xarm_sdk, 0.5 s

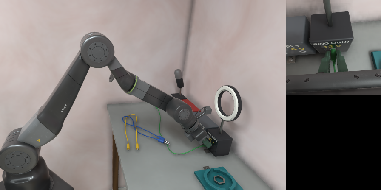R 579 -481 865, 52 -42 -75, -63 -77 0, 14. Base. Camera -183 -654 1373, 77 52 -39, 58 -81 6
arm.set_servo_cartesian([579.1, -481.3, 864.7, 179.8, -41.8, -39.1])
arm.set_gripper_position(110)
base.move(0.0, 0.0, 0.0)

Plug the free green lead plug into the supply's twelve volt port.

arm.set_servo_cartesian([574.5, -475.9, 871.2, 179.9, -41.3, -39.6])
arm.set_gripper_position(276)
base.move(-0.1, 0.1, 0.0)
